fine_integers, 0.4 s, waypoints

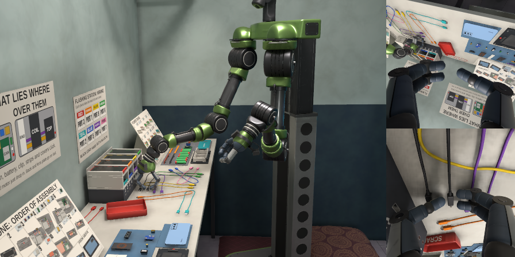R 649 -40 5, 2 21 -98, -98 20 3, 18, tips 0 -18 129, 12 18 130, -12 18 130. L 423 452 292, 57 -46 -68, 40 88 -26, 20, tips 0 19 129, 12 -17 130, -12 -17 130. Base. Camera 844 1790 735, -23 -95 -23, -97 24 -3
64877,-4044,476,-18818,23162,2327,1843,0,-1782,12928,1152,1771,13035,-1151,1771,13035,42281,45225,29153,3778,23514,-5217,1957,0,1926,12948,1151,-1741,13019,-1152,-1741,13020,0,0,0

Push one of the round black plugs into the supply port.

64922,-4060,-36,-18839,23223,2391,2037,0,-1959,12928,1151,1794,13047,-1151,1795,13048,42262,45221,29157,3778,23515,-5213,2008,0,1862,12925,1151,-1694,13037,-1151,-1695,13037,-1,14,1
